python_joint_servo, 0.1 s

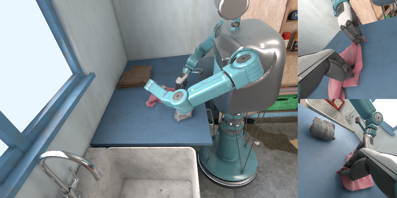R joints 29 46 -61 139 16 -70 41, 343 -92 883, 8 6 -99, 81 58 10, 1, tips 17 38 124, 21 53 126, 9 54 126. L joints 70 12 -81 68 101 -59 -62, 466 -47 868, -1 -8 -100, 25 96 -8, 1, tips 15 -36 125, 21 -51 126, 6 -53 127. Torso joints 327. Base. Camera 316 922 1634, 20 -77 -61, -98 -12 -17
right.servo_j([0.513, 0.797, -1.059, 2.422, 0.279, -1.218, 0.713])
right.gripper.move(0.001)
right.move_thumb(0.017, 0.038, 0.124)
right.move_index(0.021, 0.053, 0.126)
right.move_middle(0.009, 0.054, 0.126)
left.servo_j([1.222, 0.216, -1.409, 1.189, 1.763, -1.023, -1.080])
left.gripper.move(0.001)
left.move_thumb(0.015, -0.036, 0.125)
left.move_index(0.021, -0.051, 0.126)
left.move_middle(0.006, -0.053, 0.127)
torso.move(0.327)
base.move(0.000, 0.000, 0.000)

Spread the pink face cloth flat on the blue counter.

right.servo_j([0.522, 0.800, -1.054, 2.429, 0.294, -1.225, 0.709])
right.gripper.move(0.000)
right.move_thumb(0.021, 0.076, 0.103)
right.move_index(0.018, 0.025, 0.111)
right.move_middle(0.005, 0.039, 0.117)
left.servo_j([1.229, 0.221, -1.406, 1.201, 1.764, -1.032, -1.068])
left.gripper.move(0.000)
left.move_thumb(0.021, -0.079, 0.102)
left.move_index(0.017, -0.023, 0.110)
left.move_middle(0.005, -0.036, 0.117)
